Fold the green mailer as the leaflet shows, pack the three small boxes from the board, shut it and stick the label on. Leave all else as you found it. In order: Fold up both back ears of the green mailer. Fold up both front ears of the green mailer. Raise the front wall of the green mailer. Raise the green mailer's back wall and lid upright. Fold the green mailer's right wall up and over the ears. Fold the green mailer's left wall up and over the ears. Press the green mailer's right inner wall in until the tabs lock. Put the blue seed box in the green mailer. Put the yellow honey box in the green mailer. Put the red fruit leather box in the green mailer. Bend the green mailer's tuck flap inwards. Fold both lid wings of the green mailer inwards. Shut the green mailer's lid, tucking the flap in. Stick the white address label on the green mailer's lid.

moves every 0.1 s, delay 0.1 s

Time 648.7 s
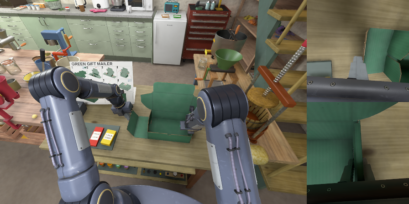C546 R555680368517588545598486490018e539560306 L464670377530595496595470488000e432560324 E511547

L516510498499500489500
L506519499
L501523499500500499500
L500522499500500500500
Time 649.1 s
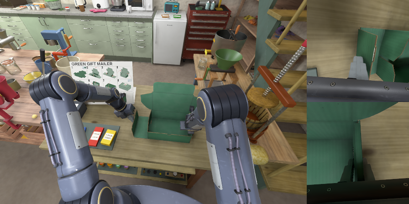C546 R554680368517588545598486490018e539560306 L469676377542591495590458488000e427565327 E511547

L504504499500500503500
L509483498501500507500
L515469497504500509500
L519468497507499510540
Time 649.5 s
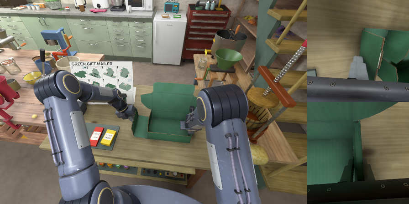C546 R555680368517588544598486490018e539560306 L470675377536593496592463488000e430565328 E511547

L522471497510499511540
L525473497513499513540
L526478497514498514540
L527483498515497513540
